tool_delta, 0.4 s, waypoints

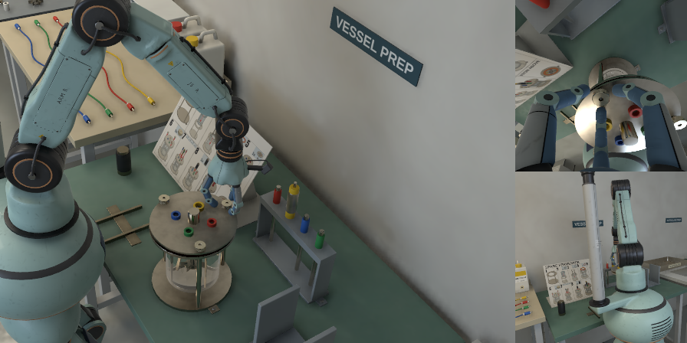R 8 1022 1080, 0 100 0, -49 0 -87, 39, tips 0 -28 146, 24 14 147, -24 14 147. Base. Camera 2036, 5 65 76, 100 -8 0

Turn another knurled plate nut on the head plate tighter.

R499501500500500430501t500499500i500500500m500500500 B500500500
